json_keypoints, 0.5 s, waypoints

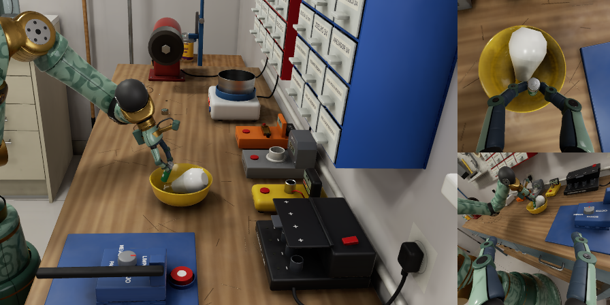R 338 -120 200, 16 95 -28, 91 -25 -32, 83, tips 0 -50 96, 0 49 97. L 400 250 92, 39 23 -89, 50 -87 0, 9, tips 0 10 96, 0 -10 96. Camera 1044 -373 585, -54 71 -45, 77 63 6
{"right": {"points": [318.4, -233.9, 233.5, 290.5, -107.5, 216.1, 384.8, -133.4, 183.2], "thumb": [0.0, -49.5, 96.4], "index": [0.0, 49.0, 96.9]}, "left": {"points": [353.6, 222.6, 198.7, 407.8, 236.9, 91.6, 393.2, 262.3, 91.6], "thumb": [0.0, 9.9, 95.8], "index": [0.0, -10.2, 96.1]}}

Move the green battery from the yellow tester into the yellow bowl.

{"right": {"points": [318.2, -233.9, 233.5, 290.3, -107.5, 216.1, 384.7, -133.4, 183.3]}, "left": {"points": [353.6, 222.4, 162.9, 405.4, 240.8, 55.8, 395.5, 258.1, 55.8], "thumb": [0.0, 2.5, 93.0], "index": [0.0, 1.5, 91.2]}}
